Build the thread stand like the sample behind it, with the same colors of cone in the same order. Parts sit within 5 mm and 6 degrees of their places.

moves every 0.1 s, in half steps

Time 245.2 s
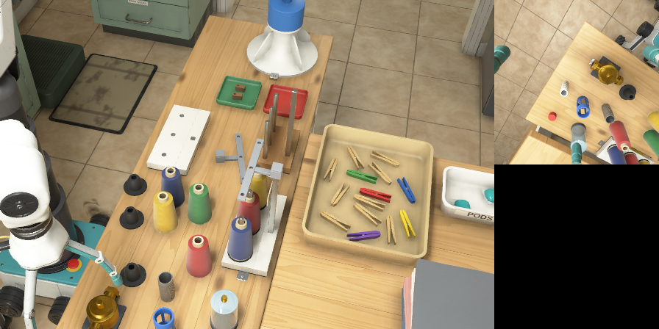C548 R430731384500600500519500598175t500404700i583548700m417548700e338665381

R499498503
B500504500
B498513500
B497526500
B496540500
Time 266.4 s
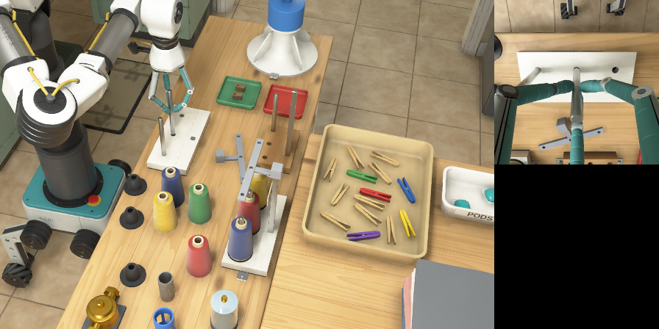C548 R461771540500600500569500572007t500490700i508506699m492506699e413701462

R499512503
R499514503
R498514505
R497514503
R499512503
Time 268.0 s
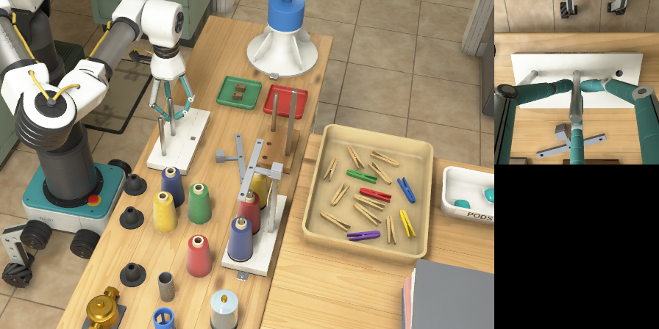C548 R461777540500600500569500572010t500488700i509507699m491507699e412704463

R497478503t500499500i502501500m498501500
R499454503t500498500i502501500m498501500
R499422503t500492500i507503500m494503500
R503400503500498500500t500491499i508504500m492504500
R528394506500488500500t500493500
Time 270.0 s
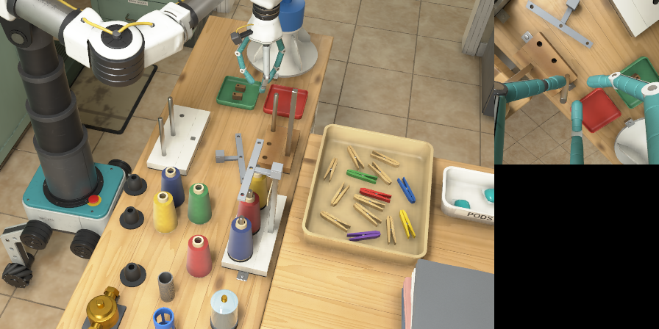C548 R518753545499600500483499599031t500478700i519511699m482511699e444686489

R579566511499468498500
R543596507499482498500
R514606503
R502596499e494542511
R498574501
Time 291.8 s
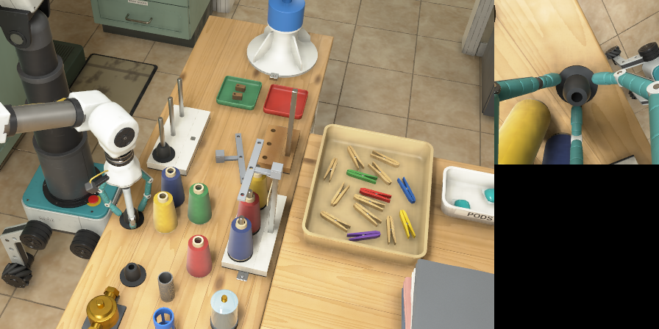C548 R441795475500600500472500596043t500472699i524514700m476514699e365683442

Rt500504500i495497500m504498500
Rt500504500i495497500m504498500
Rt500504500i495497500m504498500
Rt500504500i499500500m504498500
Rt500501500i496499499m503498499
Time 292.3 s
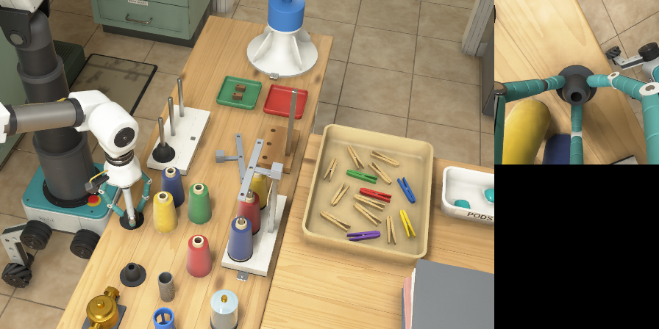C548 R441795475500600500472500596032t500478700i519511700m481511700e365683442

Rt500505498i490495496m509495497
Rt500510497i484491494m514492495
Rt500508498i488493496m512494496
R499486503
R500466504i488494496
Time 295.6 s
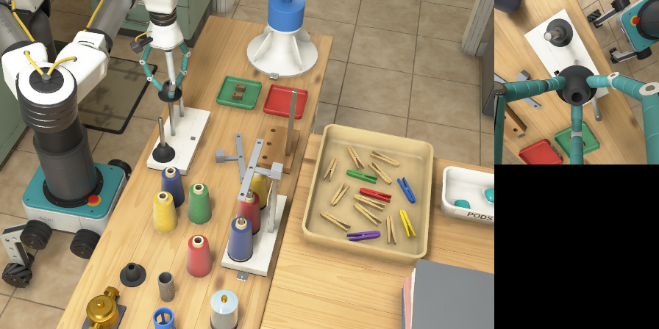C548 R461755540500600500472500596029t500480698i518510699m482511699e417689460

R499510503
R499512503
R499514503
R499512503e494500496
R499512503503500501500
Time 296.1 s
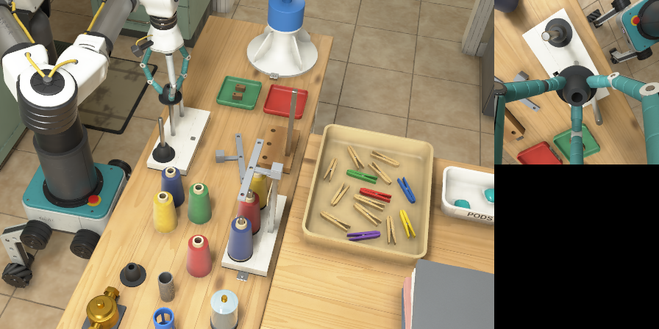C548 R461757540500600500472500596029t500480698i518510699m482511699e417690461

R500512500m517493495
R498508501503500503500
hold
hold
hold
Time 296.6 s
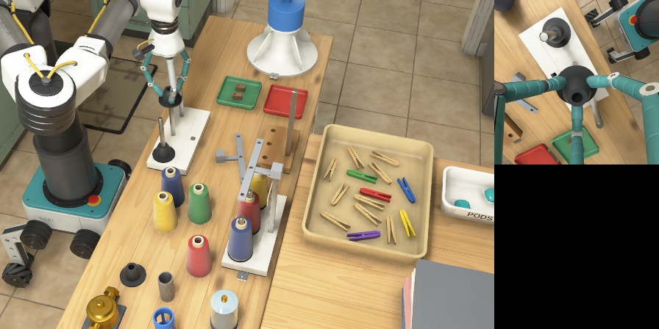C548 R461759540499600502471498596029t500480698i518510699m482511699e416690460

R498520501
R500544500
R500580500
R499604503
R497612503
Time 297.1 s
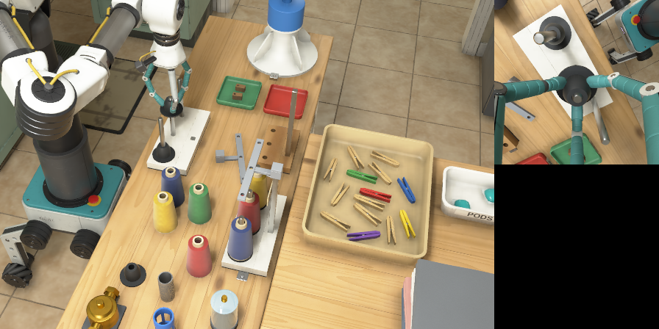C548 R461770540498600502472498596029t500480698i518510699m482511699e415695461

R496606501
R496586501
R496566501
R499546503
R499532503
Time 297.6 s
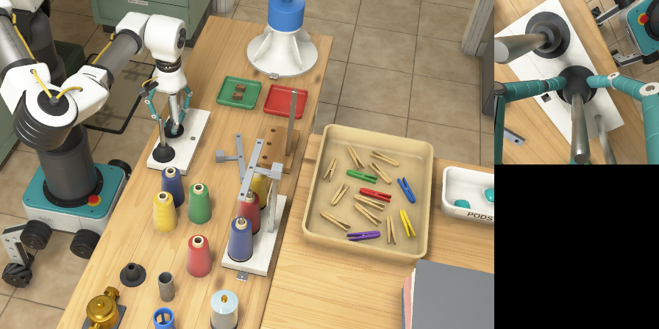C548 R461787540498600502472498596029t500480698i518510699m482511699e413704463

R499520503
Rt500509498i482493494m517492494
hold
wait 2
Rt500504499i491496497m509496497
R499500503t500499500i500499500m500500501
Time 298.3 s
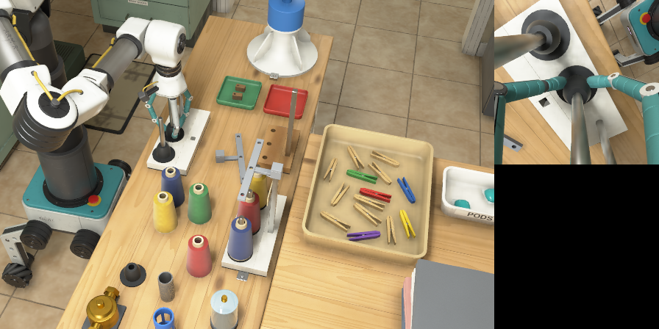C548 R461790540499600502471498596029t500480698i518510700m482512699e412705463

R499498503i501500500m499500500
R499494503t500499500i501501500m499501500
R498476501t500498500i501501500m499501500
R498452501t500497500i502502500m498501500
R499418503t500491501i508505500m493504500e505458485
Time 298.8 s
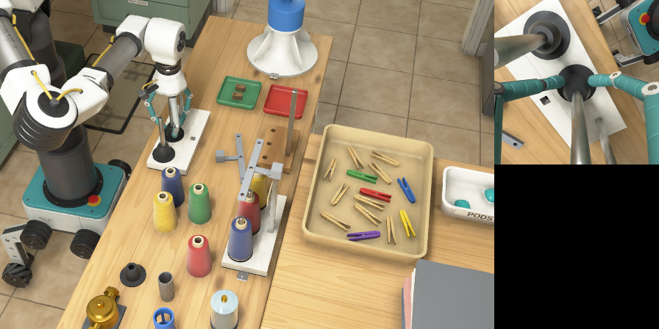C548 R461787540499600502472498596035t500476699i521512700m479513700e412704463

R499392503e511442483
R499370503m495502500
R499362496t500498500
R492376469m499500500
R488402436t500499500
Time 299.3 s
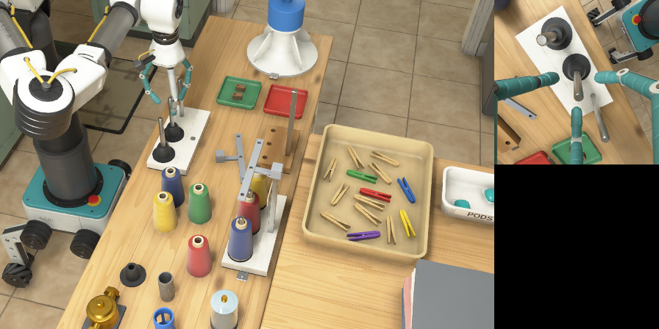C548 R461763539499600502472498596051t500468699i528516700m472516700e414692459

R483438399
R482468374500500500500
R479488360
R479498356
R479502354497502499500
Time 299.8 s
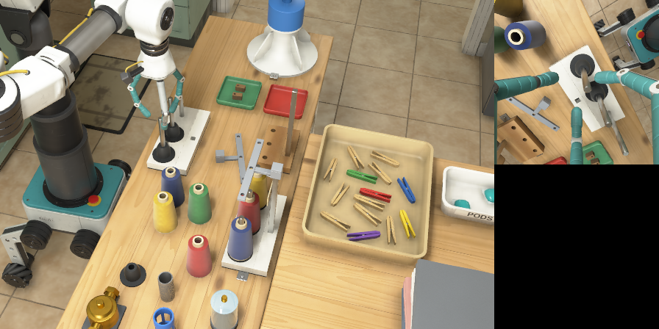C548 R457756515499600502471498596052t500468700i528516700m472516700e394683447

R479504354
R479506354
R479508354
R479508356
R479508356497500499500
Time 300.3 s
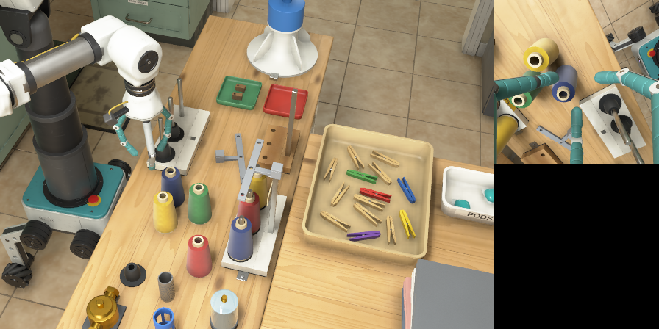C548 R453758485500600502472498596052t500468700i528516700m472516700e372677442

R479512354
R479516354
R479524356
R481532360497500499500
R481548366
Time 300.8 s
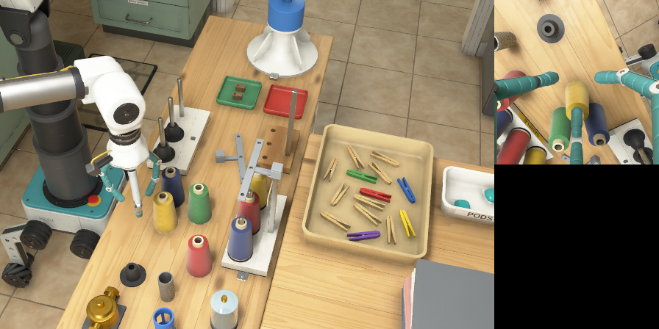C548 R449762456500600501472499596052t500468700i528516700m472516700e360673441

R482568379
R485586405
R488596434
R493590464
R496574484
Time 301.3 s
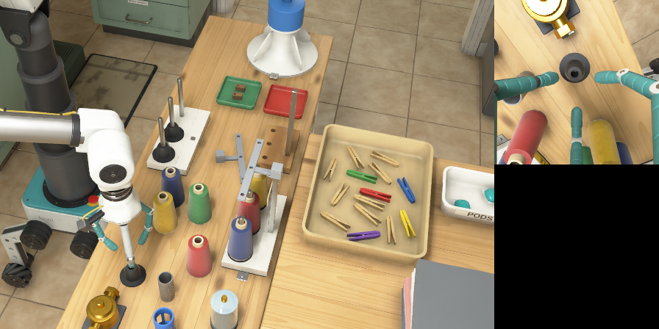C548 R446779437500600501472499596052t500468700i528516700m472516700e359675441

R497546497497500499500
R499522503
hold
hold
hold
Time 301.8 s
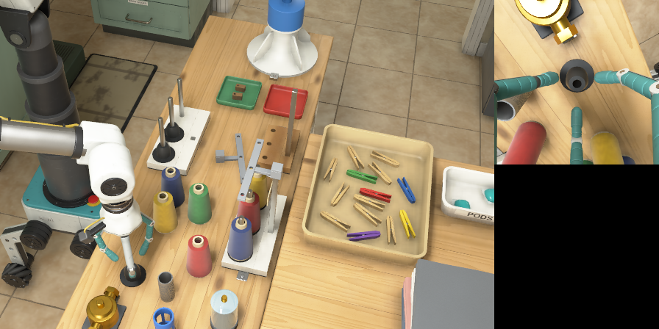C548 R446785436500600500472500596052t500468700i528516700m472516700e361677441

hold
hold
hold
R499494503
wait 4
R497512503t500501500i498499500m502499500e508500499
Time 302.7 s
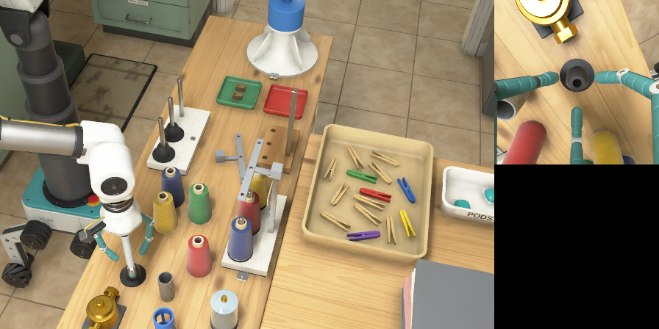C548 R446785436500600500472500596052t500468700i528516700m472516700e361677441

R499528503t500506499i492495498m507496498
R499542503t500502500i498498500m502499500
R499546503t500503499i496498499m504498499
R497542503t500499501i502501501m498501501
R499534503
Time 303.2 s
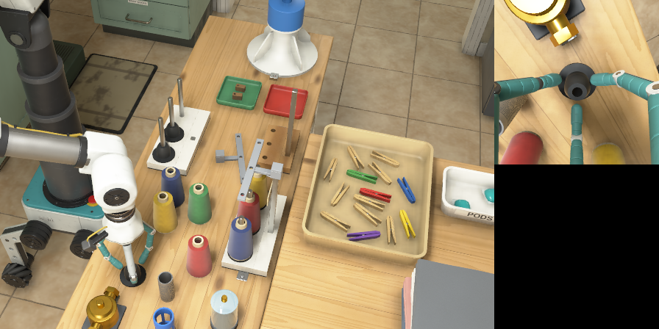C548 R446793436500600500472500596043t500471699i524514699m476514699e363679442

R497522503
hold
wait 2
R499496503
hold
Rt500506500i495497500m504497500
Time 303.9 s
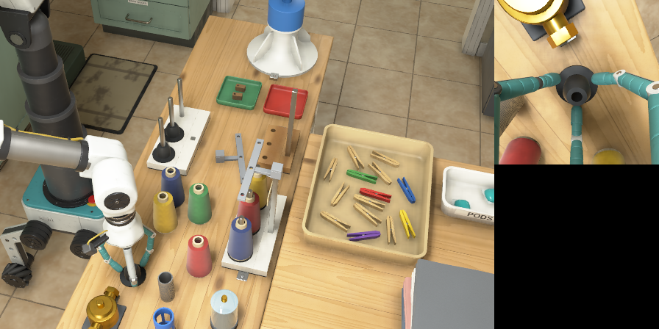C548 R446795436500600500472500596045t500471700i525514700m475514700e364680442

hold
Rt500506500i495497500m504498500
Rt500506500i495497500m505498500
Rt500506500i495497500m504498500
Rt500502499i498499499m501499499
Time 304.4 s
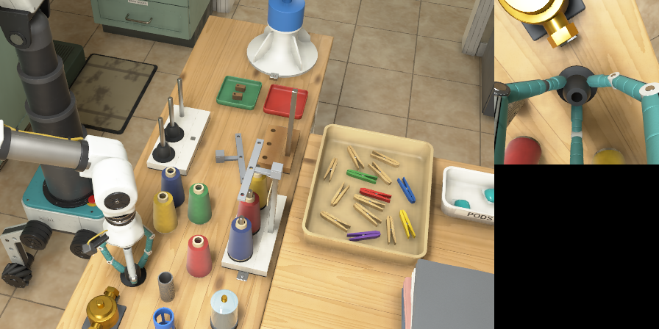C548 R446795436500600500472500596031t500479700i519511700m480512700e364680442

Rt500506498i492496497m507496498
Rt500510496i487492495m513492495
Rt500513496i483490494m517490494
hold
R499486503
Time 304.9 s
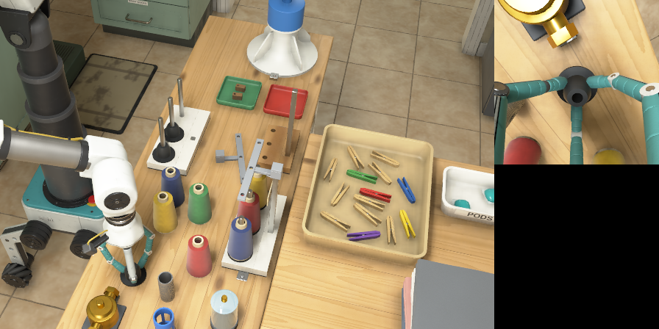C548 R446795436500600500472500596028t500481699i518510699m481511699e364680442

R500466504
R499436509
R501406519
R503386537
R506378562
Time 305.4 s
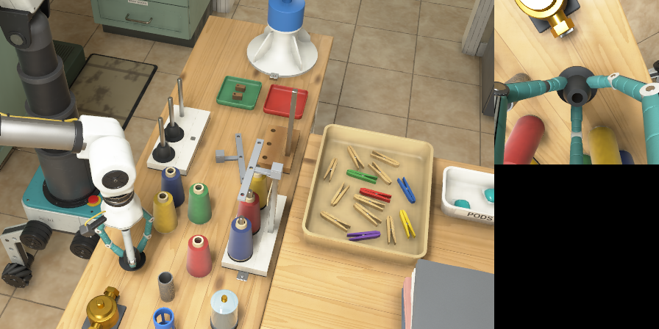C548 R447780440501600500472500596028t500481699i518510699m481511699e360676441

R511384586
R513398606
R514416621
R516432633m517492495
R519446640
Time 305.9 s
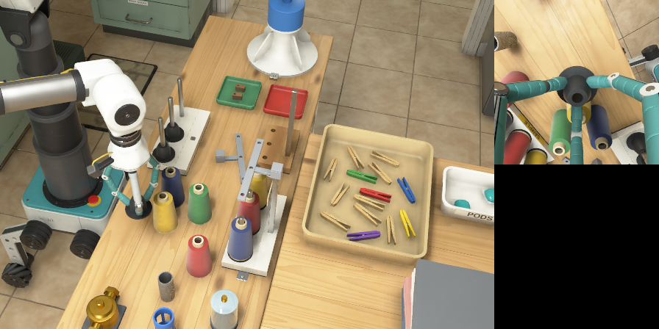C548 R450764459501600500472501596028t500481699i518510699m481511699e361674441

R520460647e559514503
R520468647e566514505
R518474649e578514509
R518474649e587522514
R518476649e595524519
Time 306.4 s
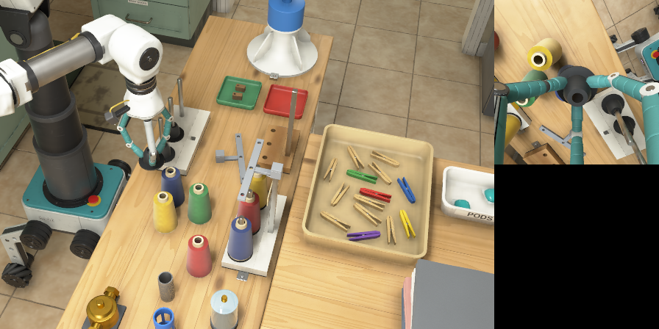C548 R455757490500600499472501596028t500481699i518510699m481512699e375677442

R518476649e602524525
R518478649
R518476649
R518478649
R518478649t500511497i482491494
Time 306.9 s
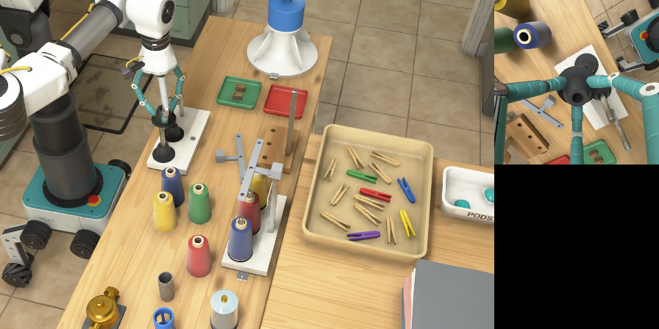C548 R459753520500600500472500596028t500481699i518510699m481512699e399683449

R519480651
R519482651
R519484651e619512587
R517492639
R513502619
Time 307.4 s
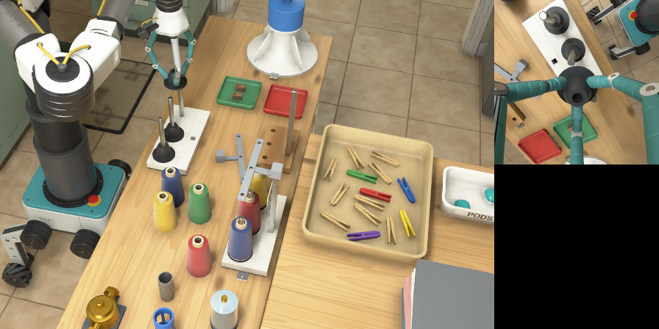C548 R464750546500600500472500596028t500481699i518510699m481512699e424686465

R508512589
R504522556
R501522530
R499516513
hold
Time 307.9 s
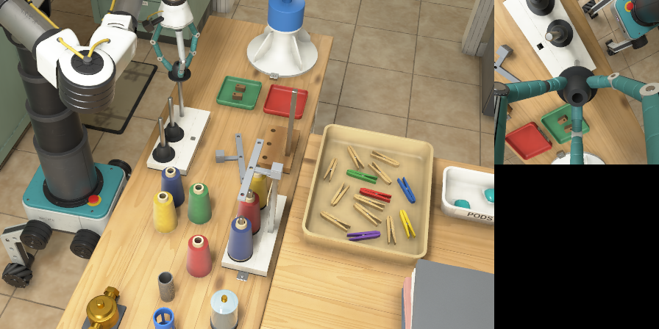C548 R465754558500600500472500596028t500481699i518510699m481512699e432690473

hold
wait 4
R498498501
R498500501
R498504501
R496510501
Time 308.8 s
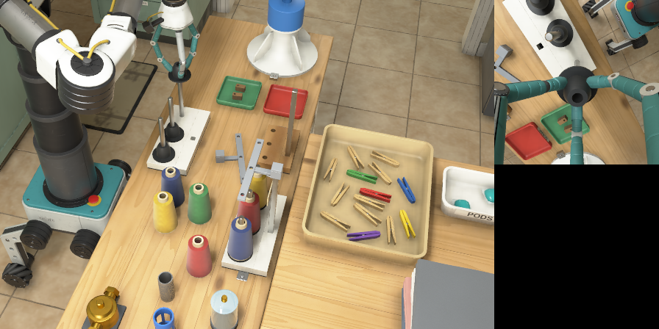C548 R465754558500600500472500596028t500481699i518510699m481512699e432690473

R496512501i482492494m517491494
R499514503
R499512503
R499512503501500502500
R498512501503500501500
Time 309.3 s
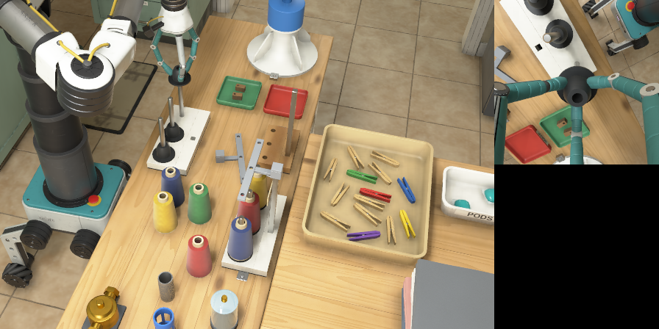C548 R465757558500600500472500596028t500481699i517511699m481511699e431692473

R498510501
hold
R499502503
R499500503
hold
hold
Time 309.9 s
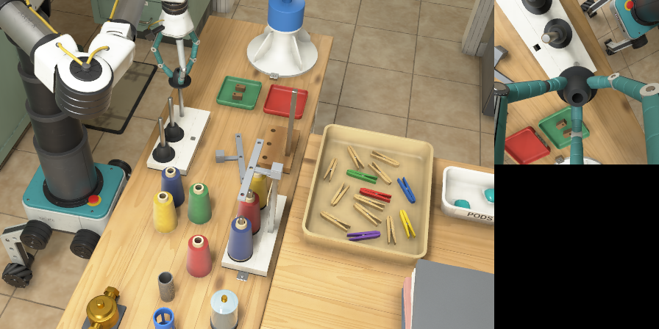C548 R465759558500600501472499596028t500481699i517511699m481511699e430693473

hold
hold
hold
R497500503t500510497m518492494
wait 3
R499518503
R499544503
R498578501
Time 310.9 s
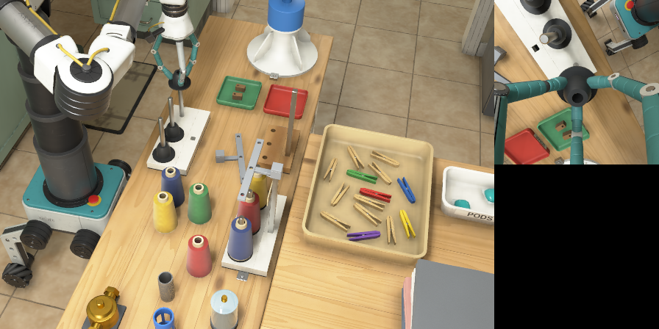C548 R465762558500600501472499596028t500481699i517511699m481512699e430694473

R499602503
R498610501
R499604503502500499500
R498586501
R497566503
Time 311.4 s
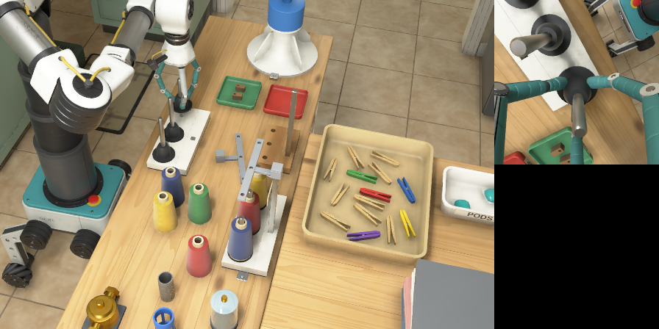C548 R465782558499600502472498596028t500481699i517511699m481512699e426704474

R496548501
R497532503
R499518503
R499508503
hold
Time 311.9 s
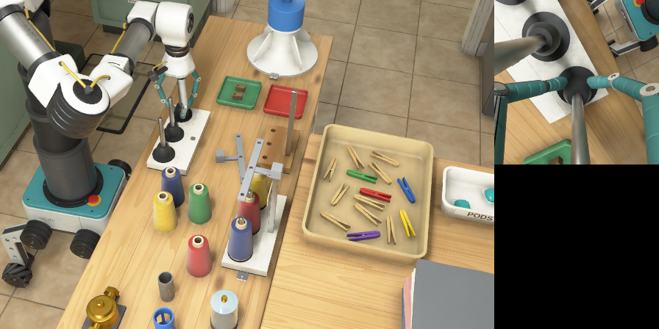C548 R465789558499600502472498596028t500481699i517511699m481512699e425708475

hold
hold
Rt500507498i487493495m514495495
R499500503t500502500i496498499m505498499
R499498503t500499500i500501500m499500500
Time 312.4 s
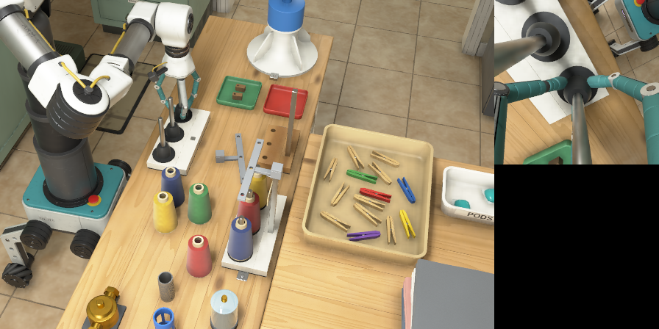C548 R465789558500600502472498596030t500480699i519511700m481512699e425708475

R499494503t500499500i501501500m499500500
R499478503t500498500i501501500m498501500
R499456503t500498500i502501500m498501500
R499426503t500494500i505503500m496503500e511462489
R499400503t500489500i509505500m491505500e517448487
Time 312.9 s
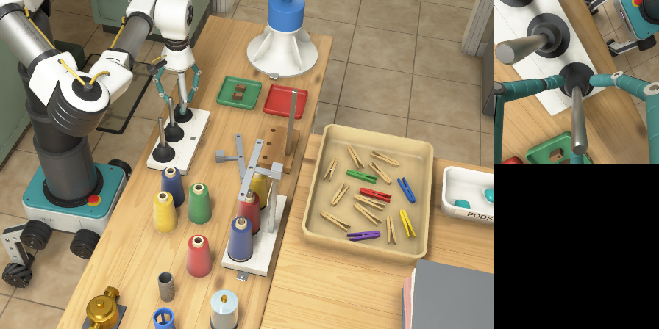C548 R465784558500600502472498596037t500476699i521513700m477514699e425706474

R498380501t500486500i511506500m489506500e518438487
R499372498m493503500
R497378482m497501500
R497392458498498501500
R499424423498496501500
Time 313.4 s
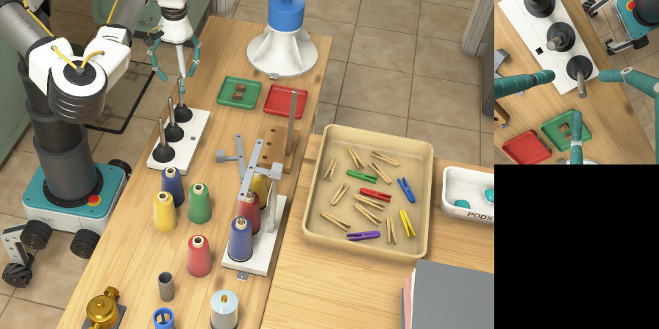C548 R465759554500600502472498596062t500463699i532519700m467519699e428693470

R498454394498494501500i501500500
R497480375498492501500
R497492368498492501500
R498498366498492501500
R499502368498492501500
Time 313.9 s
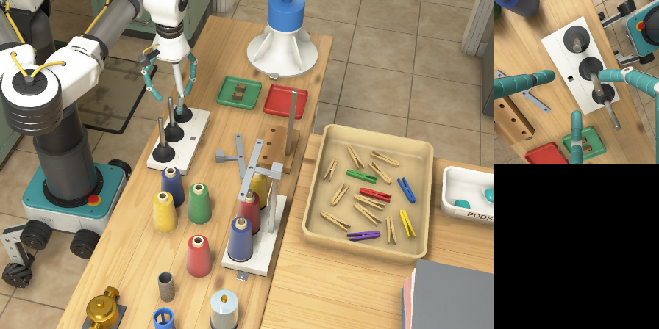C548 R465755529500600501467499594062t500463699i533519700m467519699e412687456

R498506366497492499500
R496508367497492499500e402472450
R496510367497492499500
R498516370497492499500
R498528383
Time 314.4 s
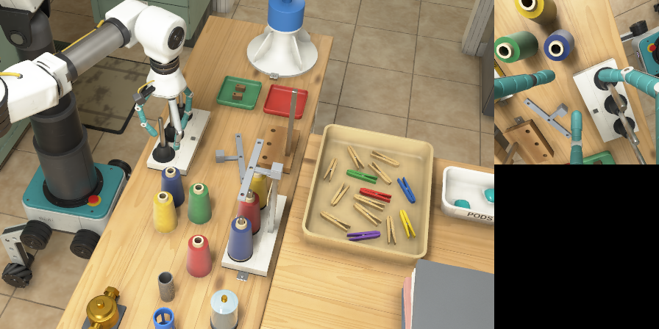C548 R464758502500600501461499592062t500463699i533519700m467519699e393682447

R498540400498496501500
R498548434
R497548465
R498536490
R498518501499498498500
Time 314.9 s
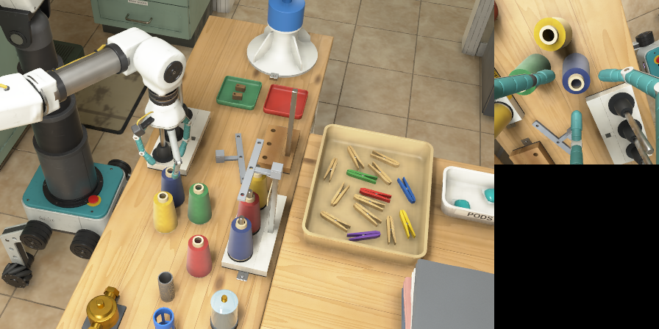C548 R464767490499600500460499592062t500463699i533519700m467519699e386683445

hold
hold
hold
R499512503t500503500i497498500m502499500
R501530502i496498499m503498499
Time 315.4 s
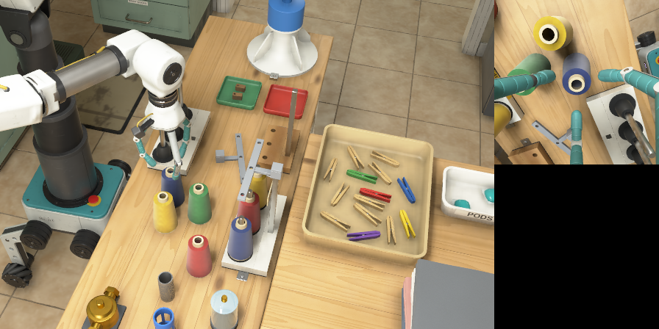C548 R464768491500600500460500591060t500464699i531518700m468518699e385683445

R501546502t500507499i491495498m509495498
R501552502t500501500i499500500m501500500
R499548503t500505500i495497500m505497500
R499538503t500499501i503501501m498501501
R497522503
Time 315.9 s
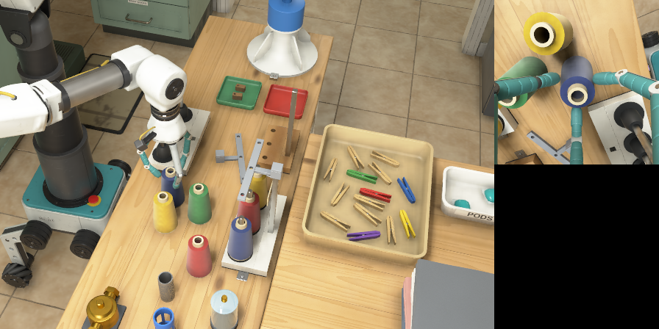C548 R464777491500600500460500591047t500469699i526515699m474515699e386687446

Rt500497500
R499502503
hold
hold
hold
Rt500505500i496498500m504498500
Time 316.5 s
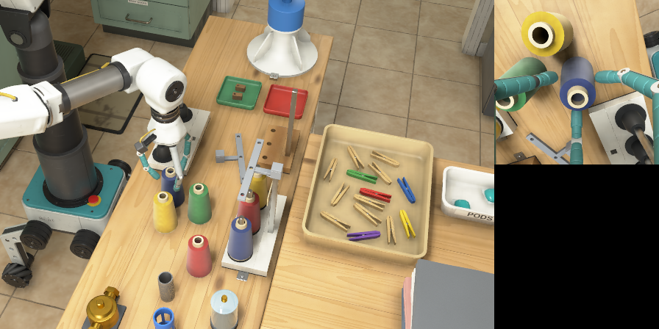C548 R464779490500600500460500591053t500467699i529516699m472516699e386687446

hold
Rt500505500i496498500m504498500
Rt500505500i496498500m504498500
Rt500505500i496498500m503498500
Rt500505500i500501500m499500500
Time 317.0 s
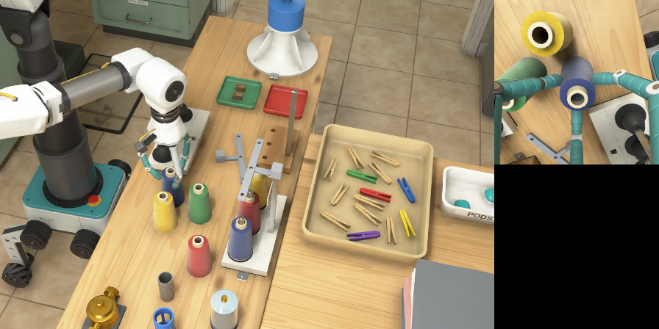C548 R464779491500600500460500591041t500474700i525514700m476514699e386687446

Rt500503499i495497499m504497499
Rt500507498i489493497m511494497
Rt500511497i483489495m518490495
Rt500511497
R497486503i484491495m516492495
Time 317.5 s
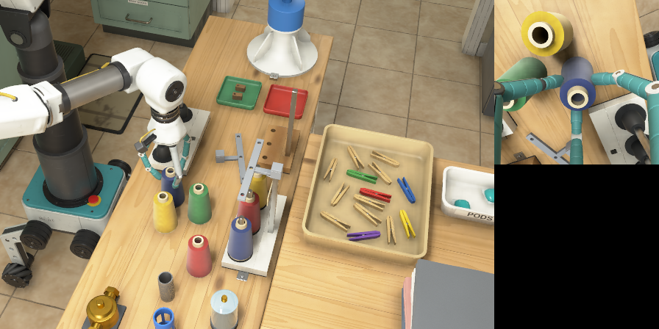C548 R464779491500600500460500591039t500476699i524513700m478513699e386687446

R497466503498502501500
R498434507i483492495e495472493
R498402511500506500500
R494378524500508500500
R489366538500508500500
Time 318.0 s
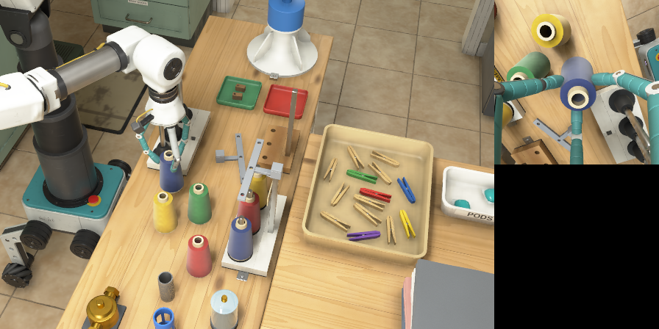C548 R464763492500600500463500593039t500476699i524513700m478513699e386683445

R482368558500510500500
R479374579500510500500
R474386595501510502500
R469398610499510503500e554474514
R469420610499510503500e560474518
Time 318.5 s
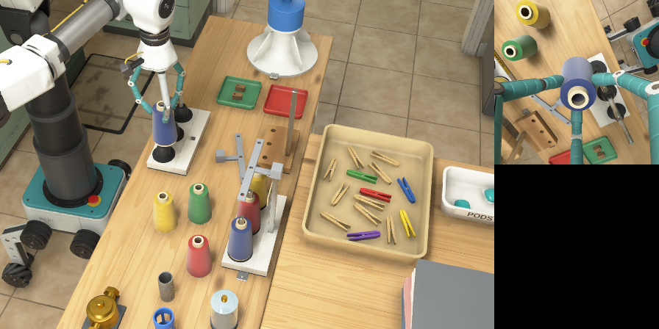C548 R460740509500600500469500595039t500476699i524514700m478513699e393677446

R470444601
R476472578500506500500
R484498553
R490512530
hold
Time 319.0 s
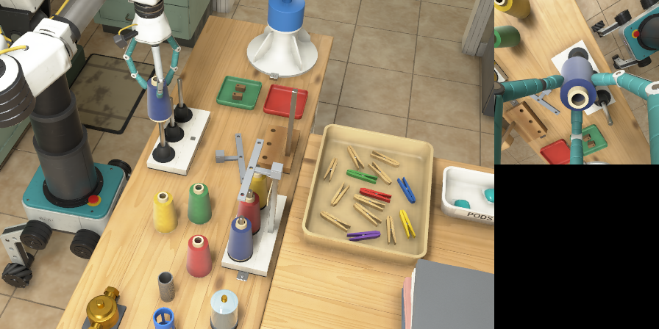C548 R456737522500600499472501596039t500476699i524514700m478513699e402675450

R497506508501500502500
hold
hold
hold
R498504501
R498510501i483492495m517493495
